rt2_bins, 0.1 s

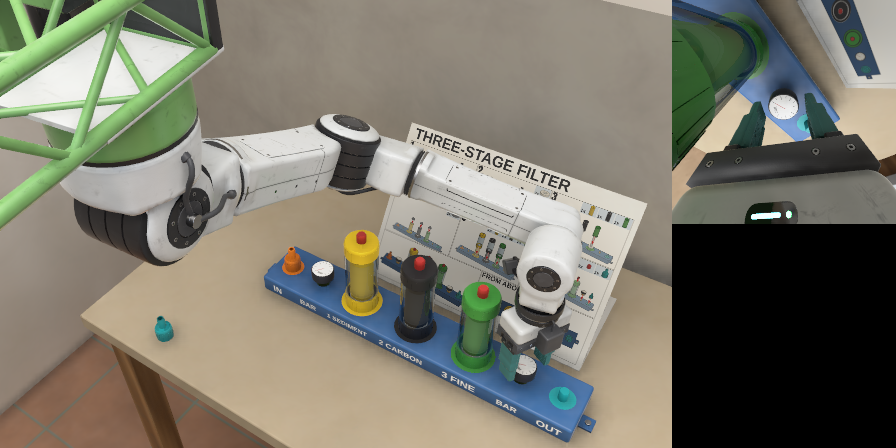R 653 -376 77, 0 0 -100, 80 -60 0, 56. Base. Camera -73 -448 1002, 65 36 -68, 46 -89 -3

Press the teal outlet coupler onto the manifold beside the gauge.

0 128 128 146 128 128 128 102 128 128 128
